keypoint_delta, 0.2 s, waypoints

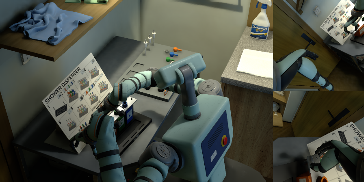R -186 1206 1297, 0 100 0, -100 0 -9, 30, tips 12 18 104, 20 61 106, 5 60 105. L -198 1015 967, 0 100 0, 84 0 -55, 81, tips 13 10 103, 18 -89 104, 3 -90 105. Base. Camera 1329, -1 61 79, 100 2 0

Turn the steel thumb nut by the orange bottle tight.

R500501500489499499510499501t501508500i500494500m500495500 L500500500500500501500500501 B500500500
